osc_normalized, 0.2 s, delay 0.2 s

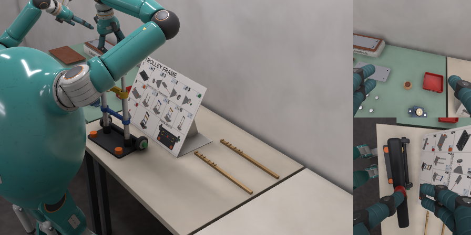R 355 -59 1155, 13 -2 -99, 97 -19 13, 23, tips 0 -20 145, 12 20 146, -12 20 146. L 538 298 1143, 77 -9 -63, -11 -99 0, 105, tips 0 62 146, 12 -60 146, -12 -60 146. Base. Camera -798 -1170 1823, 70 50 -52, 58 -82 -1

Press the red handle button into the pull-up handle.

[0.004, -0.002, -0.041, 0.000, 0.000, 0.000, 0.62, 0.000, 0.000, 0.000, 0.000, 0.000, 0.000, 0.000, 0.000, 0.000, 0.000, 0.000, 0.000, 0.000, 0.000, 0.000, -0.66, 0.000, 0.000, 0.000, 0.000, 0.000, 0.000, 0.000, 0.000, 0.000, 0.000, 0.000, 0.000]
